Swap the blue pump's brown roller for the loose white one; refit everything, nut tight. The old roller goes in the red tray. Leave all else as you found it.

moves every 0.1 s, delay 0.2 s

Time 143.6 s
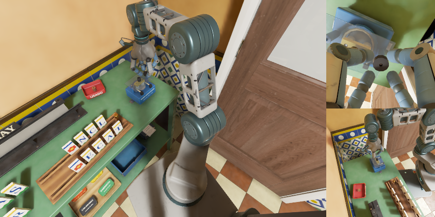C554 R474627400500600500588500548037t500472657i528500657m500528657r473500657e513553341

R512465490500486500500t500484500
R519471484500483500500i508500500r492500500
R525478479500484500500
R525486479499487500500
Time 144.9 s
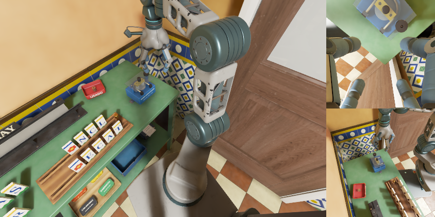C554 R487607389500600500566500575090t500445657i554500657m500554657r446500658e525548328

R500501500
hold
hold
hold
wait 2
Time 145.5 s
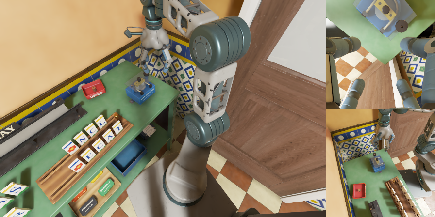C554 R487608389500600500566501575090t500445657i554500657m500554657r446500658e525548328

hold
hold
hold
hold
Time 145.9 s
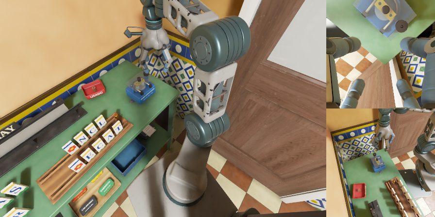C554 R487608389500600500566500575090t500445657i554500657m500554657r446500658e525548328

hold
hold
hold
hold
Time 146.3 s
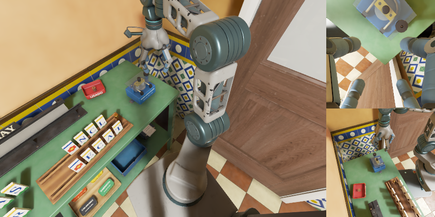C554 R487608389500600500566500575090t500445657i554500657m500554657r446500658e525548328

done
